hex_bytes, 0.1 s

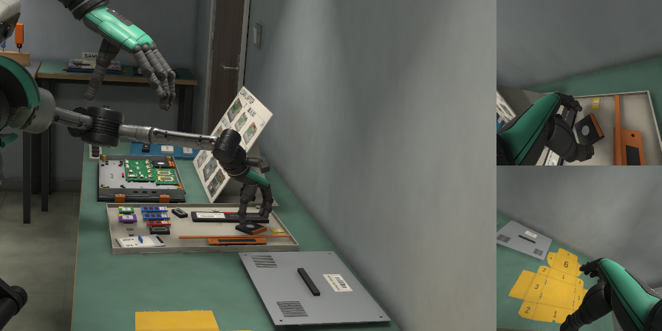R -166 215 1085, 0 100 0, 100 0 -7, 96, tips 15 -12 123, 21 106 124, 4 106 125, -13 107 122, -28 104 102. L 63 613 1699, 0 100 2, -65 1 -76, 67, tips 15 -6 124, 24 -88 125, 7 -88 125, -10 -40 66, -21 -39 59. Base. Camera 658, 2 27 96, 100 -8 0

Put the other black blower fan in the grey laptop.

80080080080080080000080080080080080080080080080080080080080080080080380481280080E8014C1800800800800800800800800800800800800800800800800800800
